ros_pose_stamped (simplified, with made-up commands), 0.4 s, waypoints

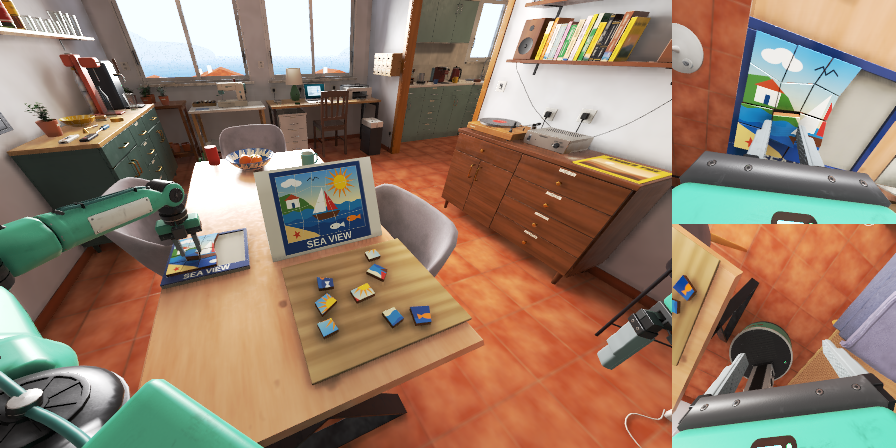R 424 -285 253, 0 0 -100, 0 -100 0, 110. L 476 718 52, 0 0 -100, 78 -62 0, 37. Base. Camera 133 38 578, 74 34 -58, 41 -91 0
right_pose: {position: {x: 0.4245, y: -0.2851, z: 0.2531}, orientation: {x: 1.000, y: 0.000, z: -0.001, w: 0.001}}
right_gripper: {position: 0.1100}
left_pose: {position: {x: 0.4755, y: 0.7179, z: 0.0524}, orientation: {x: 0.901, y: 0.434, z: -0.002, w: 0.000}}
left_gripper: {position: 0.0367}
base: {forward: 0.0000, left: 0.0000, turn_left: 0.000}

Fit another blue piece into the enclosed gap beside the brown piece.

right_pose: {position: {x: 0.4246, y: -0.2850, z: 0.2530}, orientation: {x: 1.000, y: 0.000, z: -0.001, w: 0.000}}
left_pose: {position: {x: 0.4753, y: 0.7182, z: 0.0438}, orientation: {x: 0.901, y: 0.433, z: 0.001, w: 0.000}}
left_gripper: {position: 0.0243}
